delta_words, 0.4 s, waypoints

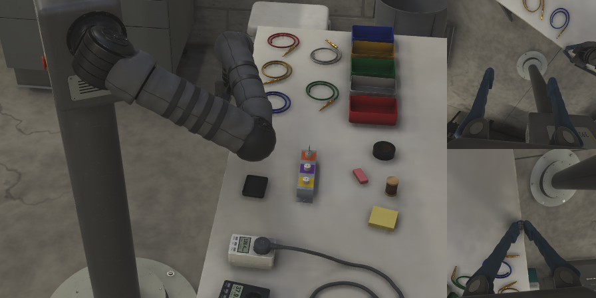R 13 1234 1574, 0 100 0, -100 0 10, 10. L -113 904 1826, 0 100 0, 21 0 -98, 124. Camera 1250, -1 64 77, 100 1 0

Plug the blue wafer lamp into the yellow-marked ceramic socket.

R left 9 up 14 away 1 tipnear 1 tipright 6 L right 0
